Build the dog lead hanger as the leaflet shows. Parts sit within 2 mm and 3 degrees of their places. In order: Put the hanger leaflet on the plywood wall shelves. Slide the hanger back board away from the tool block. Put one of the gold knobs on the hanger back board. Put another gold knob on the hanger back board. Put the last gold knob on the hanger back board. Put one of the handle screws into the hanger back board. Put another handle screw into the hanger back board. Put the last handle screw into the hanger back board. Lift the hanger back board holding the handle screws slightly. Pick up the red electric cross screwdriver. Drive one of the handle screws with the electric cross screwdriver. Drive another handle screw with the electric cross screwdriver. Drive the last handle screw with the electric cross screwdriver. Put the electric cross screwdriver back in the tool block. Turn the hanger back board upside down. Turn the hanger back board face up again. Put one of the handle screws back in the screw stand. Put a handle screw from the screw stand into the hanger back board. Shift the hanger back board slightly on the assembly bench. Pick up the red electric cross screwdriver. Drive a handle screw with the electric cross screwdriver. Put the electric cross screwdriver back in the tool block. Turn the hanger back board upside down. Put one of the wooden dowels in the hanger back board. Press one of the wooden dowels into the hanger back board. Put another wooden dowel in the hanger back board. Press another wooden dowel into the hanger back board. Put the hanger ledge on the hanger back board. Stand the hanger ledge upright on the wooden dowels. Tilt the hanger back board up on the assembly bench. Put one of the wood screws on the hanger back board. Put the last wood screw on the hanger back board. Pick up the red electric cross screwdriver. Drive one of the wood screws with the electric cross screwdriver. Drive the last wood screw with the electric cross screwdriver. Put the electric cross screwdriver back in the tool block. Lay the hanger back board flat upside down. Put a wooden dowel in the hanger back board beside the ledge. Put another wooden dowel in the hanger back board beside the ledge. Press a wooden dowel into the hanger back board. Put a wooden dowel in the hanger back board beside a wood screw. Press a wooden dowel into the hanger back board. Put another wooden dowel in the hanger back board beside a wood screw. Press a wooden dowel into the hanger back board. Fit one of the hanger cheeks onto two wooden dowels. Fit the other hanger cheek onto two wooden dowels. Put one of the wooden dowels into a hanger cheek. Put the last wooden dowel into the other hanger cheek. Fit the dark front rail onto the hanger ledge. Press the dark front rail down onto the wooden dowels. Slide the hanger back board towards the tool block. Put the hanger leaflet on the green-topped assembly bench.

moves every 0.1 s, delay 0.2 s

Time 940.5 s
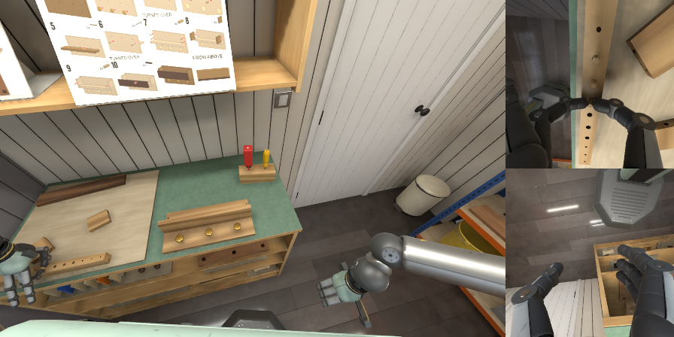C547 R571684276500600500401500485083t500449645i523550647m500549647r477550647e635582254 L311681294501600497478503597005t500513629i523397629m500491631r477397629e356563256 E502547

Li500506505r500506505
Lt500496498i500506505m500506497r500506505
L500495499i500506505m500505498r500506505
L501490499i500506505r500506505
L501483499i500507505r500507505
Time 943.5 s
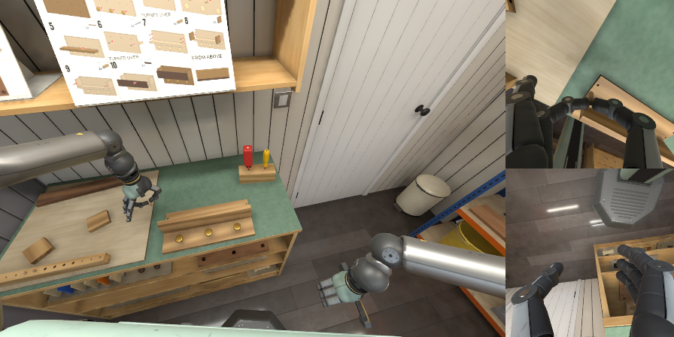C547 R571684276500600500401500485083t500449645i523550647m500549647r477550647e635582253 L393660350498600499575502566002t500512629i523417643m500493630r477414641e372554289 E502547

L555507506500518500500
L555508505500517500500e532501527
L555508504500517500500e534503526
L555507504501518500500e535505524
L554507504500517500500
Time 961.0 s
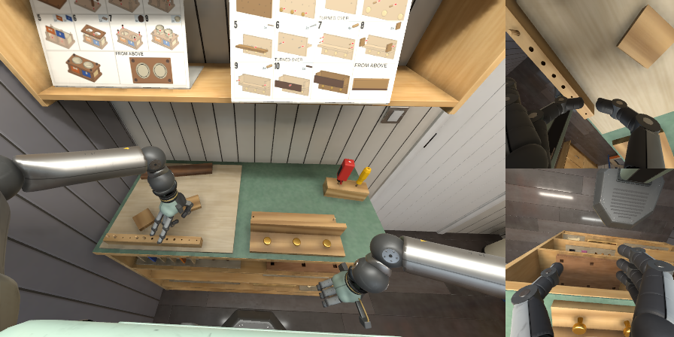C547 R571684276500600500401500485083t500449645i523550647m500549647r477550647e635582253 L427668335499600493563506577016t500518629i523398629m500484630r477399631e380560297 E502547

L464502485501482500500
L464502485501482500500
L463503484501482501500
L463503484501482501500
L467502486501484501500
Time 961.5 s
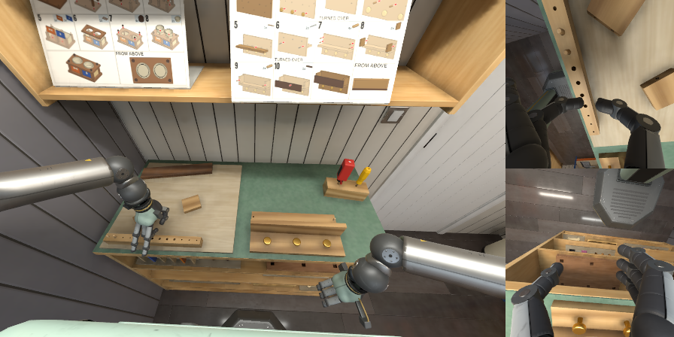C547 R571684276500600500401500485083t500449645i523550647m500549647r477550647e635582253 L408669328500600495533505594016t500518629i523398629m500484630r477399631e368560283 E502547

L473503488501487501500
L481508491501490500500
L490511495501495500500
L496507497500498500500
hold
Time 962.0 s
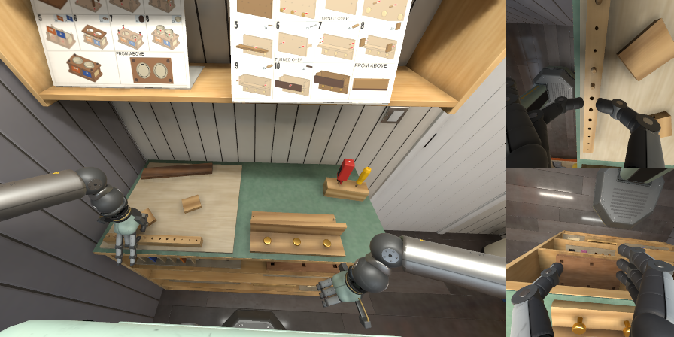C547 R571684276500600500401500485083t500449645i523550647m500549647r477550647e635582253 L392672322500600497507503600016t500518629i523398629m500484630r477399631e361560271 E502547

hold
L501499499
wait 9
L501499499
hold
hold
hold
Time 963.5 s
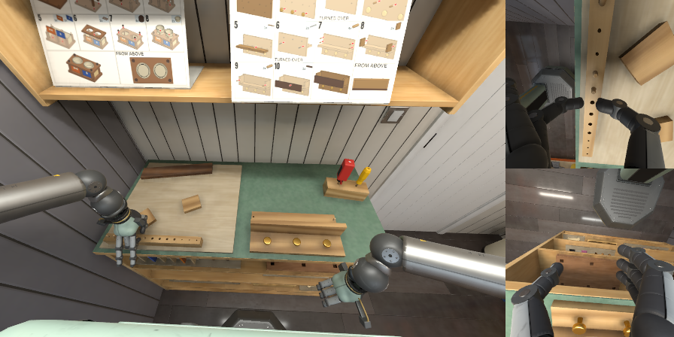C547 R571684276500600500401500485083t500449645i523550647m500549647r477550647e635582253 L391674321500600497505503600016t500518629i523398629m500484630r477399631e361561270 E502547

L499509501
L498517503
L498518502
L499513500
L500507499
hold
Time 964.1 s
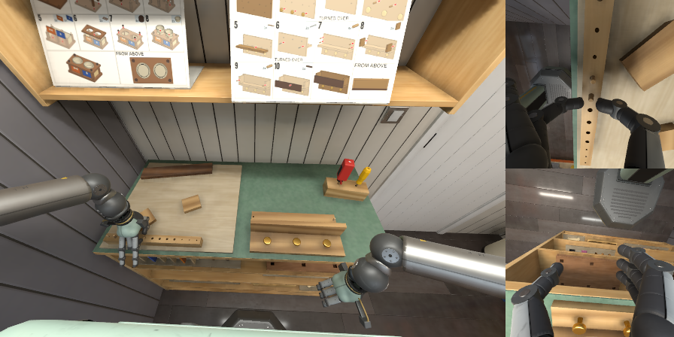C547 R571685276500600500401500485083t500449645i523550647m500549647r477550647e635582253 L390680322500600496505504600016t500518629i523398629m500484630r477399631e362563273 E502547

hold
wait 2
Lt500498500m500501500r500498498
Lt500495500m500505500
L501498499
Lt500496500m500505500r500498498
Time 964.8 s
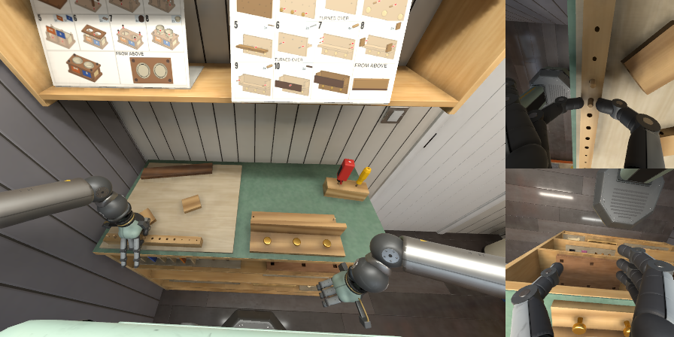C547 R571685276500600500401500485083t500449645i523550647m500549647r477550647e635582253 L390682322500600497505503600016t500518629i523398629m500484630r477399631e363564273 E502547

Lt500496500m500505500
Lm500505500
Lt500501499m500501499
Lt500499498i500503503m500504497r500500499
Li500506505r500503503
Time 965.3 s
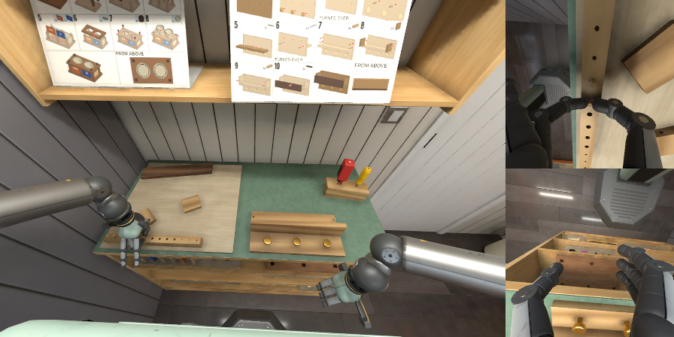C547 R571685276500600500401500485083t500449645i523550647m500549647r477550647e635582253 L390682322500600497505503600005t500512629i523398629m500490631r477400631e363564273 E502547

Lt500497498i500506505m500505497r500505504
L500498499t500497499i500506505m500504498r500505503
L500493499i500506505r500504503
L500487499i500507505r500505504
L500480499i500504503r500507504
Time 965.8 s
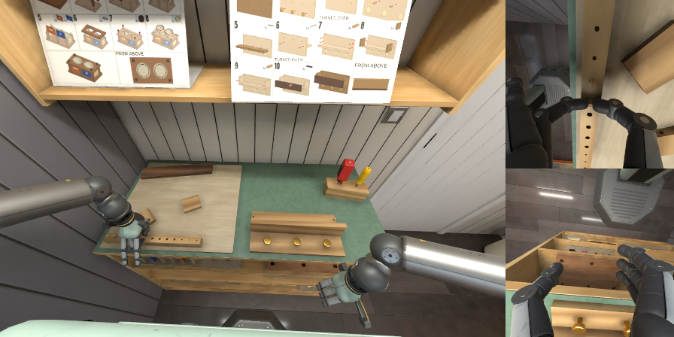C547 R571684276500600500401500485083t500449645i523550647m500549647r477550647e635582253 L390681322500600497505503600004t500513628i523403634m500491630r477406636e363563273 E502547

L502476499r500504502
L505478500500501501500i500502501
L510483502500503501500i500501501r500504502
L519484506500505500500
L528485508500507500500i500502501r500505503e508496517
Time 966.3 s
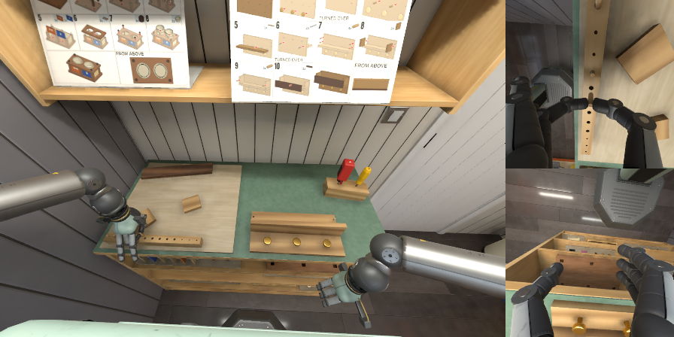C547 R571684276500600500401500485083t500449645i523550647m500549647r477550647e635582253 L391672322500600497505503600004t500512628i523409639m500491630r477412640e361560271 E502547

L540489509500512500500i500500499e514497527
L549495510500516500500e519501533
L552500509500517500500i500503501e524504537
L553503509500518500500i500506504r500501500
L554504509500519500500
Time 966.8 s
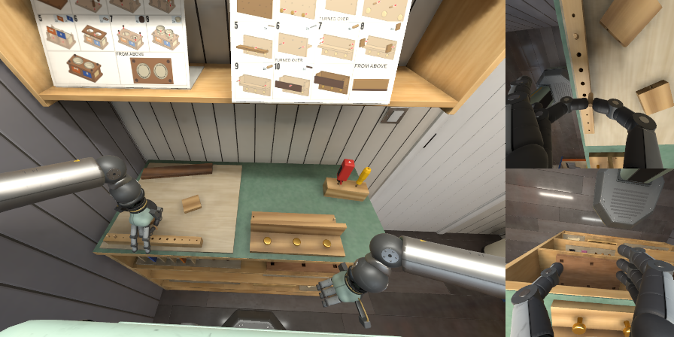C547 R571685276500600500401500485083t500449645i523550647m500549647r477550647e635582253 L408666327499600497524503597004t500512628i523411639m500491630r477417643e366559281 E502547

L553505509500518500500
L554505509500518500500
L553504508500519499500
L553504509500519499500i500499499
L552504509501518500500
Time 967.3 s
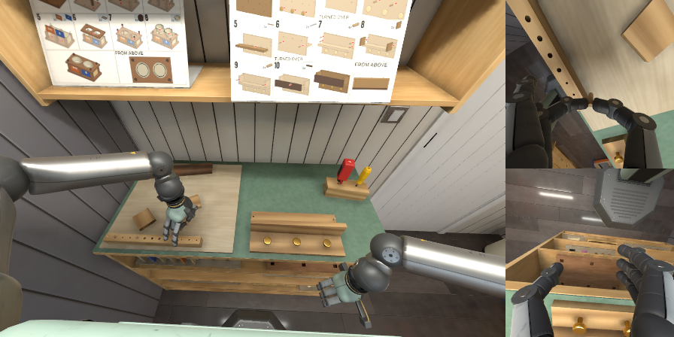C547 R571684276500600500401500485083t500449645i523550647m500549647r477550647e635582253 L436668332498600497555504584004t500512628i523416643m500491630r477418643e384562300 E502547

L553504509501518500500e548504526
L552504508500518500500i500501500e550502523
L553504509500518500500
L553505508500518500500
L553505508500518500500
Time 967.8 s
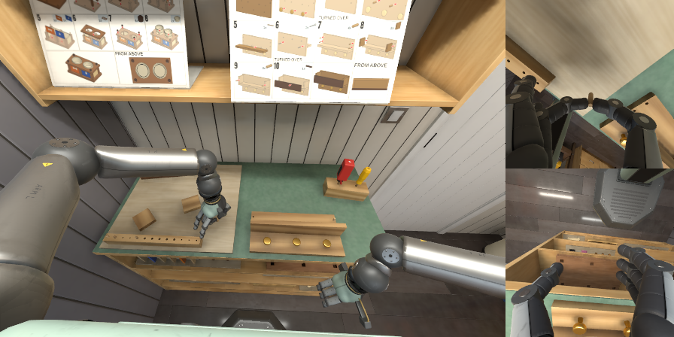C547 R571685276500600500401500485083t500449645i523550647m500549647r477550647e635582253 L465671337497600498580504560004t500512628i523416642m500491630r477418643e408565314 E502547

L551507508500517499500
L545513505501513499500
L536519501501508500500
L522521499
L508518499
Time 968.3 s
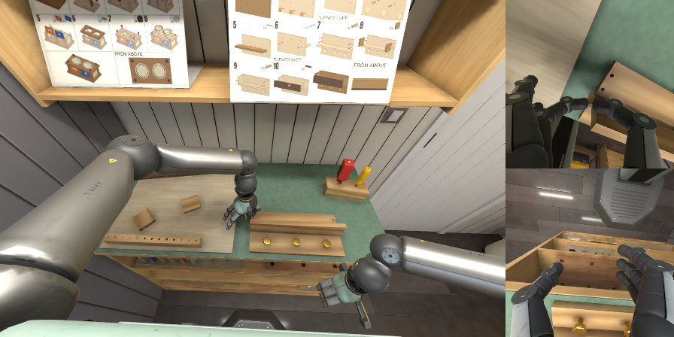C547 R571685276500600500401500485083t500449645i523550647m500549647r477550647e634582253 L493676342496600499595504532004t500512628i523417643m500491630r477418643e435569319 E502547

L500511499
L499503499500500499500
hold
hold
hold
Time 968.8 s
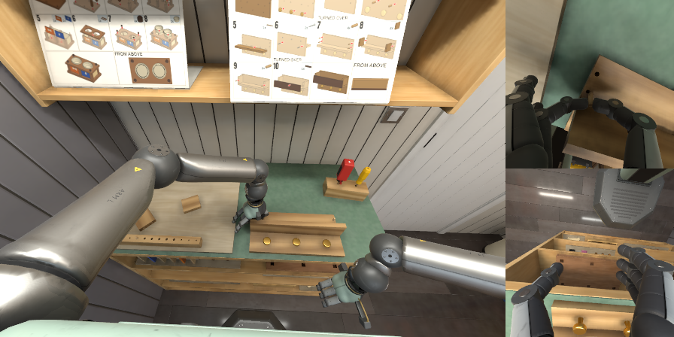C547 R571685276500600500401500485083t500449645i523550647m500549647r477550647e634582253 L499684342496600499596504529004t500512628i523417643m500491630r477418643e444574318 E502547

hold
hold
L498499499
hold
hold
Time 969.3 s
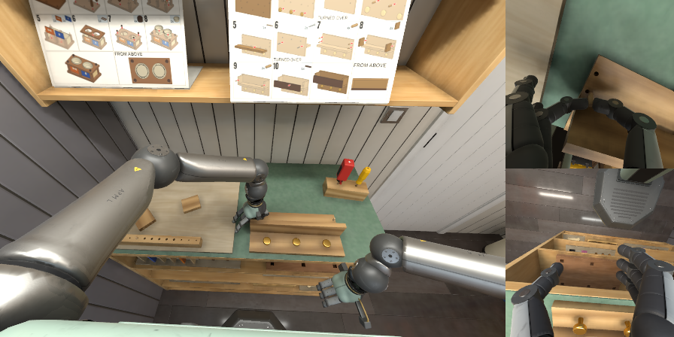C547 R571685276500600500401500485083t500449645i523550647m500549647r477550647e634582253 L499684342497600499595504529004t500512628i523417643m500491630r477418643e444574318 E502547

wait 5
L498499499
hold
hold
hold
L495501499498500500500
L493503499496500499500
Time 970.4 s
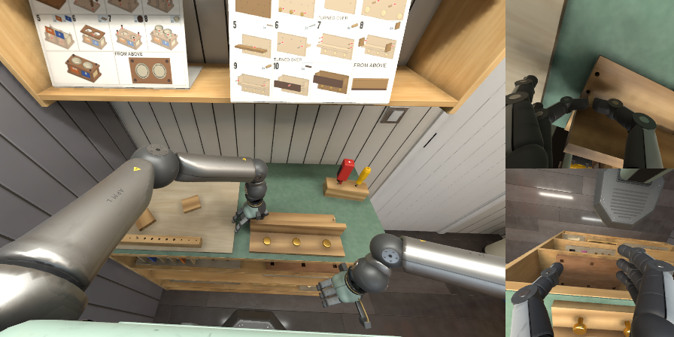C547 R571685276500600500401500485083t500449645i523550647m500549647r477550647e634582253 L499684342497600499595504529004t500512628i523417643m500491630r477418643e443574318 E502547

hold
L498500499
hold
R499499499 L499499499
hold
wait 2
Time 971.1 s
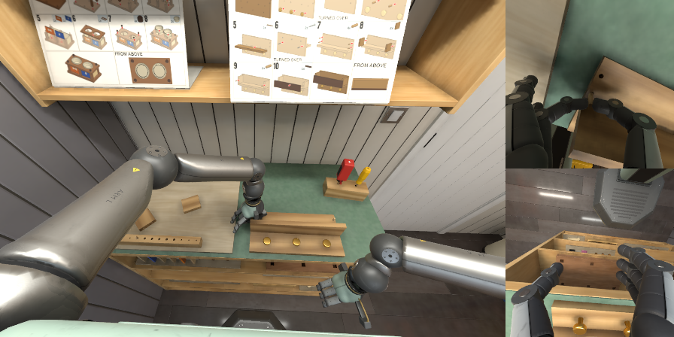C547 R571685276500600500401500485083t500449645i523550647m500549647r477550647e634582253 L497685342497600495596504529004t500512628i523417643m500491630r477418643e443574318 E502547

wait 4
L500501498
L500503497
hold
hold
L499500499
hold
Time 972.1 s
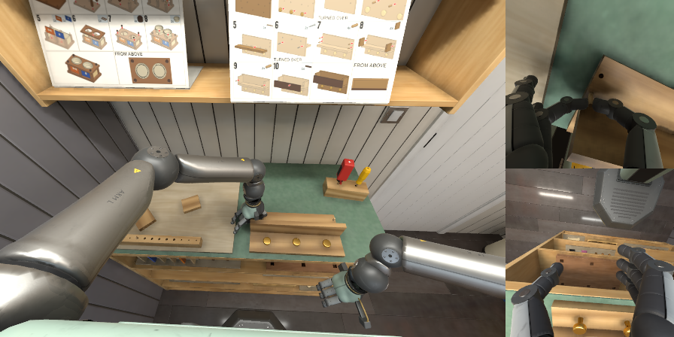C547 R571685276500600500401500485083t500449645i523550647m500549647r477550647e634582253 L498686342497600495596504529004t500512628i523417643m500491630r477418643e443575318 E502547

hold
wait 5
L499500498
L499501498
L499502498
hold
